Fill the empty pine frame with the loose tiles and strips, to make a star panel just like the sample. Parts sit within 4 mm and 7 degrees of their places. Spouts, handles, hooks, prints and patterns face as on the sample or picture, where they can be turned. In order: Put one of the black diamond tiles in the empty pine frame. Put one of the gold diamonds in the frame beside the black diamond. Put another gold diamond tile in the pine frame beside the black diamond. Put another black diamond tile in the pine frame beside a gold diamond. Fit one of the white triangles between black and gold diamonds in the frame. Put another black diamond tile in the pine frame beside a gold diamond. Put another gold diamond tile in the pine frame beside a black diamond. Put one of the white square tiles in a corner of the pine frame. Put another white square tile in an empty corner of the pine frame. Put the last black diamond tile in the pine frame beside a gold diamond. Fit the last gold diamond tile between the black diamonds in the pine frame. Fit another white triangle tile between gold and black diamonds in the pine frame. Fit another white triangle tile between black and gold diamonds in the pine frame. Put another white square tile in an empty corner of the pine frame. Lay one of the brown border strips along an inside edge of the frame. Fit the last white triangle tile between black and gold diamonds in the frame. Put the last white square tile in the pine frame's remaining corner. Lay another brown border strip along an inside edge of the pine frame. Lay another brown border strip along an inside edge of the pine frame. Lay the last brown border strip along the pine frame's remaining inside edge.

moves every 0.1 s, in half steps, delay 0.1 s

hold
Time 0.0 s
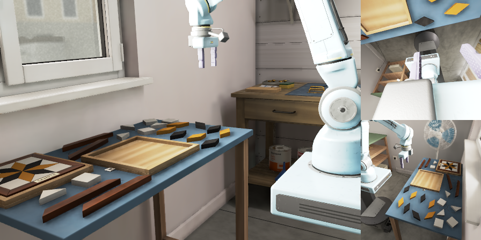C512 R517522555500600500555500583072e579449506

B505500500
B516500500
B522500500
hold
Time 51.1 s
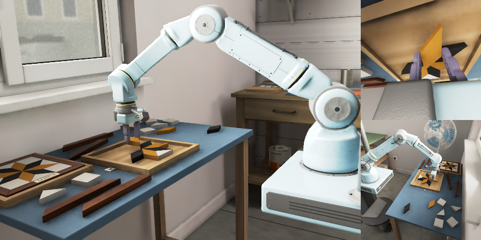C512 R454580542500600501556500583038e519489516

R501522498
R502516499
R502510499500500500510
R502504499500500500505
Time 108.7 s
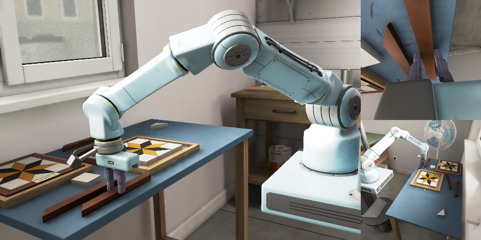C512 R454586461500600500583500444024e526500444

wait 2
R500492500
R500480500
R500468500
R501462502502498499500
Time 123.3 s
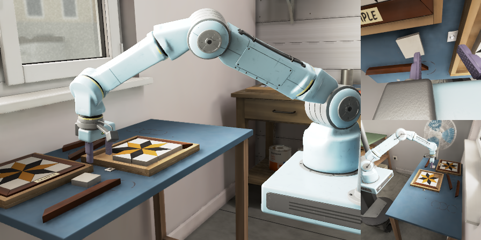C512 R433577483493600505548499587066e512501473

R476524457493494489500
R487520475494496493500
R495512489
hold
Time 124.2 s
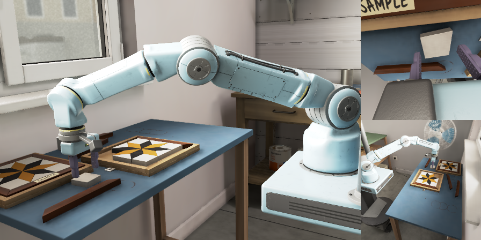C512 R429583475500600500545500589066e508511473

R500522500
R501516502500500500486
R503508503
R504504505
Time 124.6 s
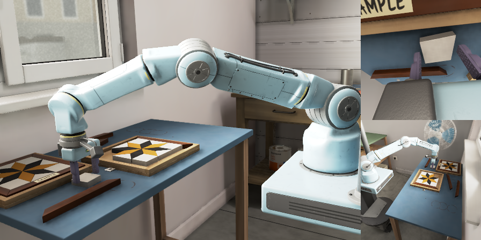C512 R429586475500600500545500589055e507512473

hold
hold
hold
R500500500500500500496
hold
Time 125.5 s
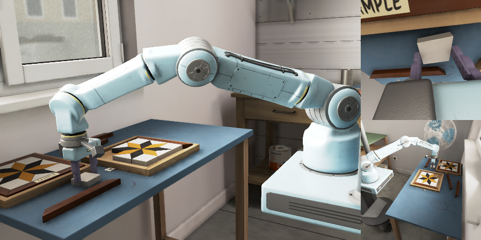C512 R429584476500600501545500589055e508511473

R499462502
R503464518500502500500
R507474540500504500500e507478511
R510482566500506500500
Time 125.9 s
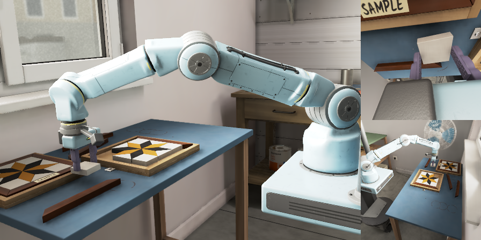C512 R430577480500600501547500588055e509507475

R511488584500506500500
R514492602500506500500
R516498603500506500500
R516502603502506499500
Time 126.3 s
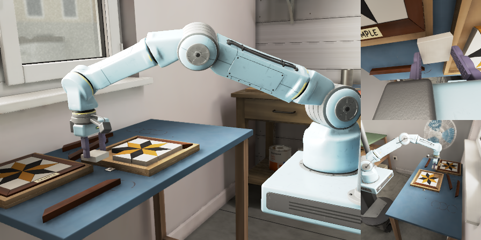C512 R433575503500600500551500586055e510502485

R513502600502506499500
R512506590500506500500
R511510578500506500500
R508510552
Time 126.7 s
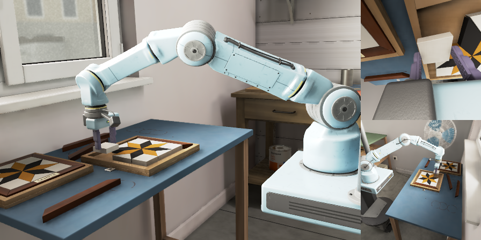C512 R436576520500600501555500584055e509501495

R505510532500502500500
R502506514500502500500
hold
hold
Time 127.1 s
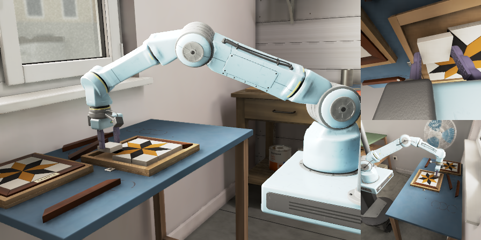C512 R436578525500600501556500583055e509502498

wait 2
R501510498
R502520499
R504520499
R506514500
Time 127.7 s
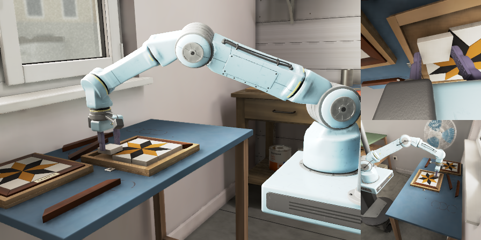C512 R437581524500600501556500583055e509503497

R504510499
R500506500500500500510
R500504500500500500505
hold
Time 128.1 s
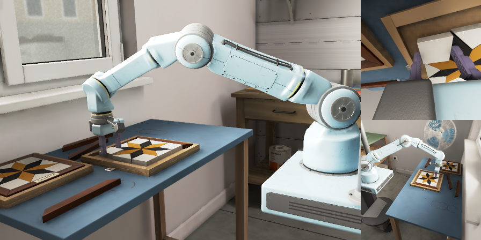C512 R437582524500600501556500583060e509503497

hold
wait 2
R500492500
R499484502502498501500
R485478513506494507500
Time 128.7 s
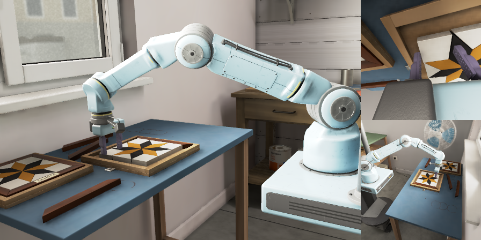C512 R437581524500600501556500583060e509502497

R469476523508490512510
R447482540512488520500
R428488553513486523500
R418498562513484523500
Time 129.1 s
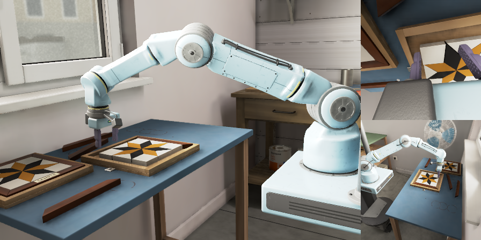C512 R428577531488599508549499587070e507506501

R416504565511482526500
R426512556511482526500
R437518551509484526500
R454520536508488523500
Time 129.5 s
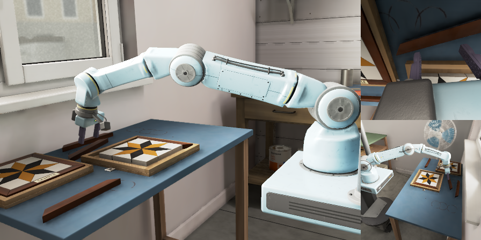C512 R412578544469594513537499593070e504521512

R473516522506494515500
R487510506502496508500
R497504503
hold
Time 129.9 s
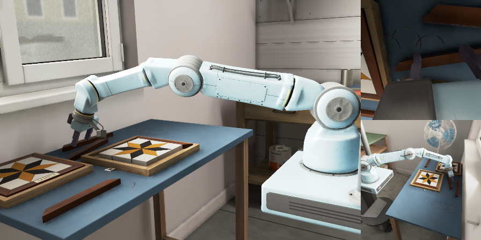C512 R406581548460591514532499595070e503524514

hold
hold
R500510500
R501520502
R501524502
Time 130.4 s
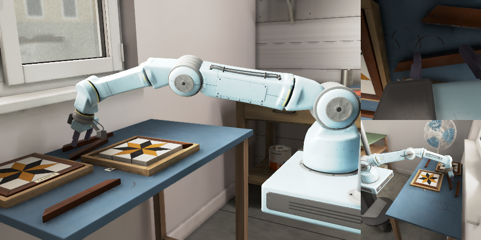C512 R407583548460591514532499595070e503525514

R502520499
R506514498
R508504498500504500500
R513500496498514494500
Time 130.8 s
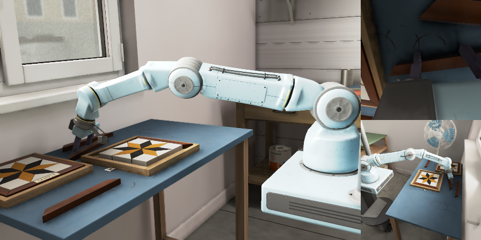C512 R407586548460591514532499595070e503524514

R517500495495522489500
R520502497494526487500
R520500497494526487500
R515502496493522489500
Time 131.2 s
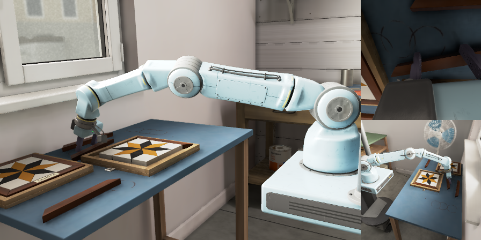C512 R411586547470594517548499588070e502526511

R510502497496514493500
R506500500499506496500
hold
hold
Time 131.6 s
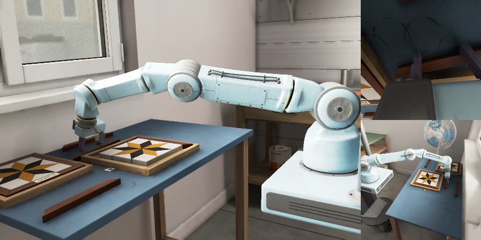C512 R413586547475595518555499583070e502527512

hold
R500476500
R500454500499498498500
R501454504503490495500
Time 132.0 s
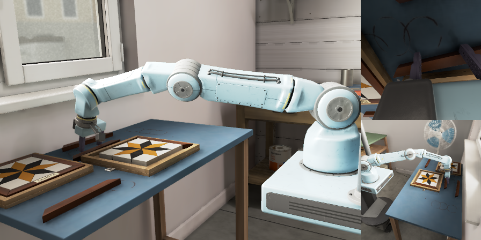C512 R413583547476595517555499583070e503526512

R501470512506482492460
R507480517509474489460
R512484522513470488460
R513492523515468487460
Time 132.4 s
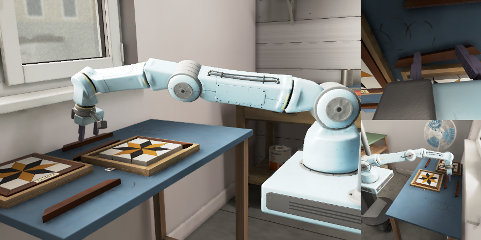C512 R414576549479596519541491591050e503528516

R511498526515468487460
R507502527516468489471
R506500528516468491500
R501498527516468491500
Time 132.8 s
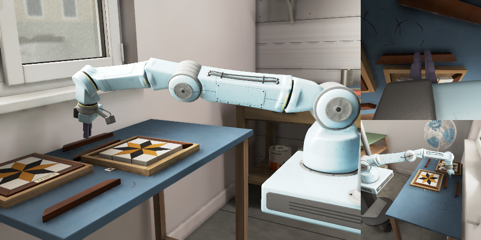C512 R416576555482595526517477596000e503527517

R498500530516468491500
R496502530517470493500
R494500531518470497500
R490498530518470497500
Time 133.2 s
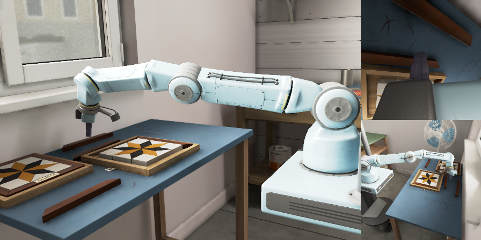C512 R416576561481592533493465593000e503529518

R486500531520470497500
R484502533520470499500
R482500532519470501500
R480500534518470503500
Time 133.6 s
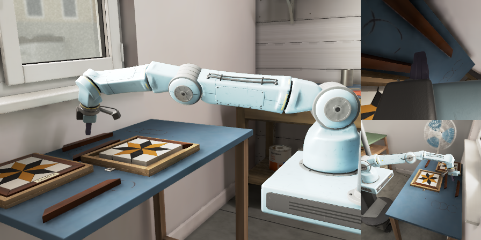C512 R413575568474587541471452583000e503531521

R479502537518470503500
R480498534518472505500
R480500534518472505500
R483500530519472507500
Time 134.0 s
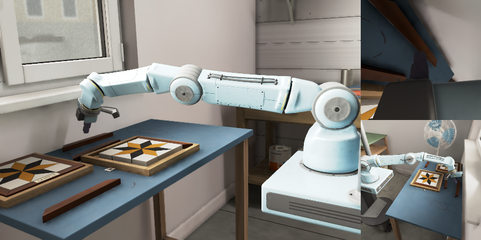C512 R409576576462581545456441567000e504531523

R487508528517472508500
R490510524515472510500
R488514524515472510500
R479516522513478509500
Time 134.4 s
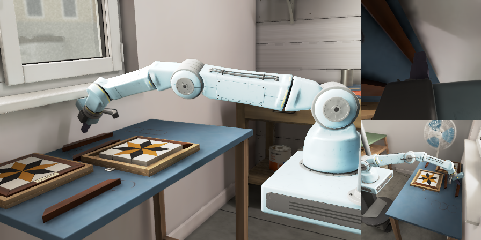C512 R406578582447572545447431549000e506526526

R475516523508486506500
R483512515
R495502505501498502500
hold
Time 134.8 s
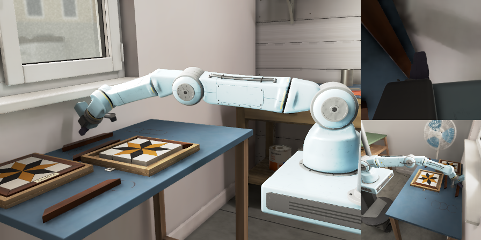C512 R402580585441568544445427540000e506534530

hold
hold
hold
R502508499
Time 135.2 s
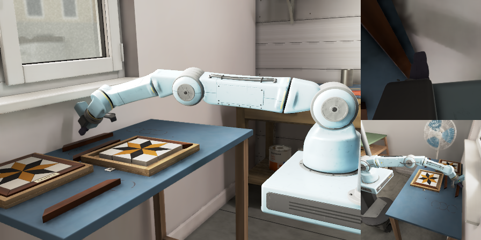C512 R402580586441568543445426540000e506534530

R504518501502500499500
R502522501
R502520499
R509512493497500497500
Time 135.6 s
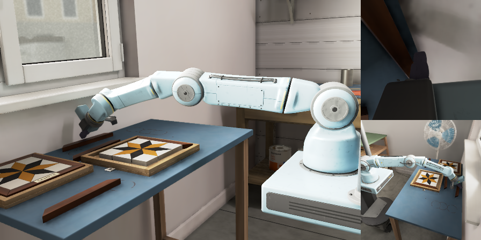C512 R403584586441567544445426539000e506534530

R520506484492500492500
R536502473487500483500e504446484
R550502463482500474500e506440484
R555500458479500470500e509446489
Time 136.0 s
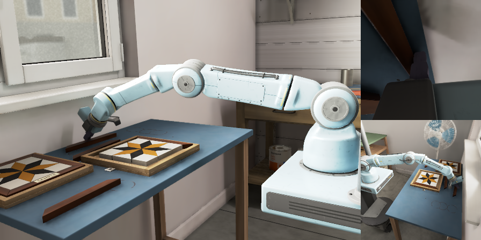C512 R410585580450578537437437546000e507524527

R557502459477500471500e509454495
R557506457477500469500
R553504460477500471500
R543502467483500476500
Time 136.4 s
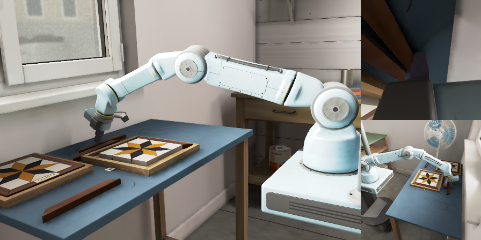C512 R422586571468592523426460554000e509515526

R532502479487500483500
R515500487493500491500
hold
hold
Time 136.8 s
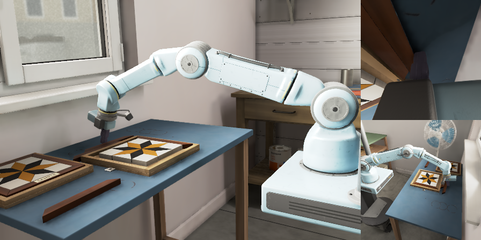C512 R426586568475595518423469556000e509513526

hold
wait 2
R501478502
R502456499499500498500
R511452493493500491500
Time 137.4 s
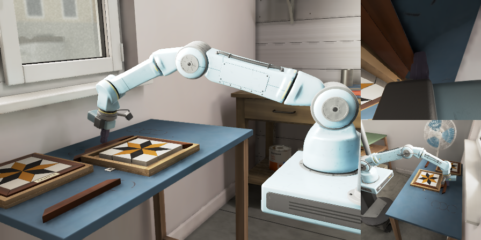C512 R426583568476595518423470556000e510511526

R521470486486498481535
R532492481482498474500
R537512475480498472500
R530522479483498478500
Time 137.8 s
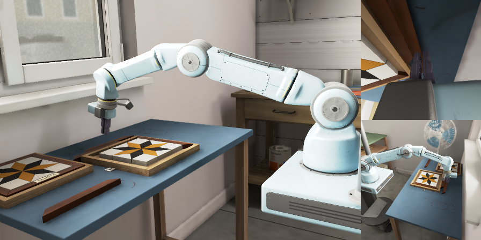C512 R432578565490599508419487558016e510515527

R518522489487500485500
R509514493493500491500
hold
hold
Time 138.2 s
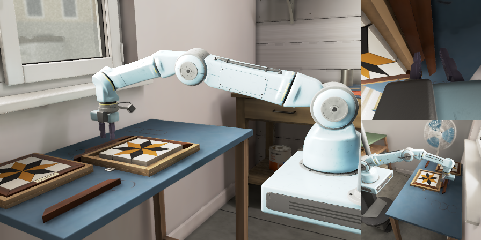C512 R435581563500600500418499558035e509519529

hold
hold
hold
R500512500
R500522500
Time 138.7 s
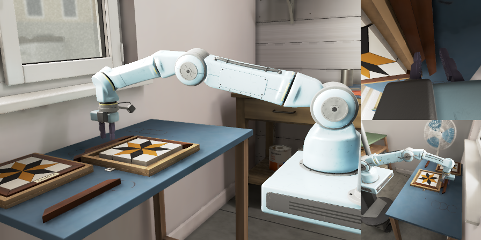C512 R435582562500600501418499558035e509519529

R498524501
R497516503499500498486
R497508503
R497508503
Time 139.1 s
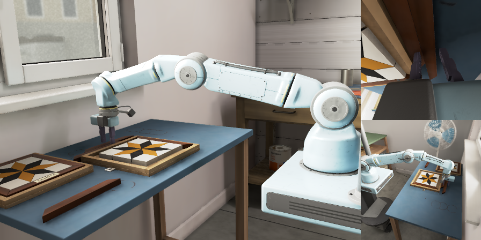C512 R435585563501600500418500558027e508523529

R497508503
R500508500500500500500
hold
hold
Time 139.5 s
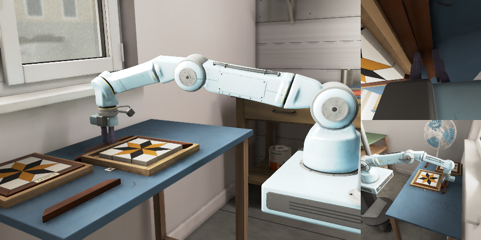C512 R434585563500600501418499558021e508523529

hold
hold
R500494500
R503482503499500498512
R517478522500500500500
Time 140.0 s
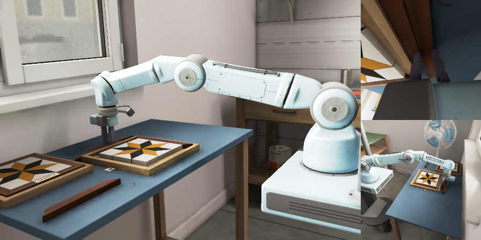C512 R434583563501600501418500558022e508523530

R532488541
R539494550
R536496546
R523496529
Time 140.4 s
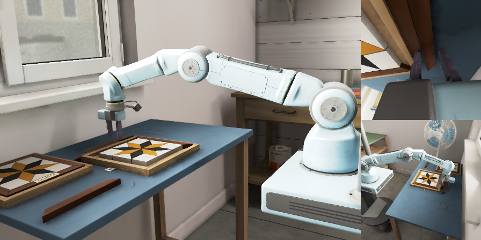C512 R442581573500600500418500558033e512516534

hold
hold
hold
hold
R500512500
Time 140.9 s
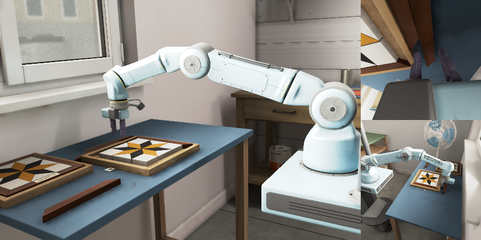C512 R443581574500600500418500558033e512515535

R500522500
R500524500
R498516501500500500488
R496510501
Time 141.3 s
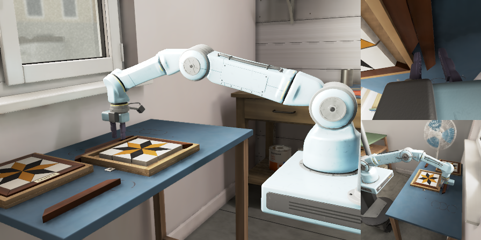C512 R443585574500600500418500558033e512517535

hold
hold
R500500500500500500493
hold
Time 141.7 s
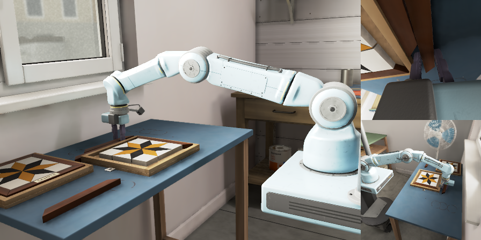C512 R442586574500600500418500558025e512518535

hold
R500492500
R500480500
R500466500
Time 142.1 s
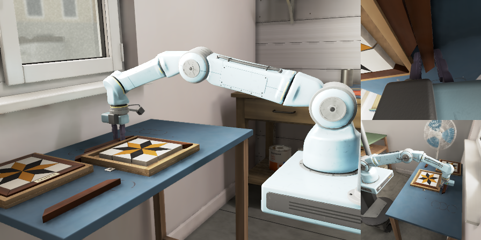C512 R442585574501600500418500558024e512517535

R502460499
R514466490
R529474477
R542482464500498500500
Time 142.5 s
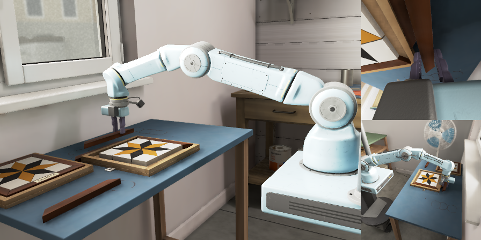C512 R445577572500600501418500558024e515508533

R552490455e529414461
R562494448e532414458
R570494445e539418460
R577498439
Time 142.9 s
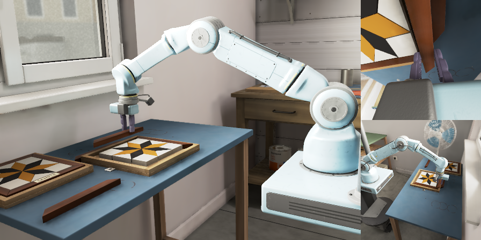C512 R457576563500600501418500557024e522489524

R580500436
R581500434500498500500
R581498434
R581500434
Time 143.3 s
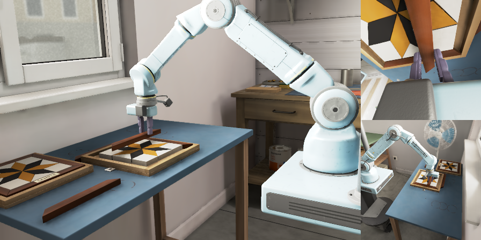C512 R474575549499600501418499557024e533474516

R583502433
R576504437
R568508444499498498500e531468469
R554510456e522478473
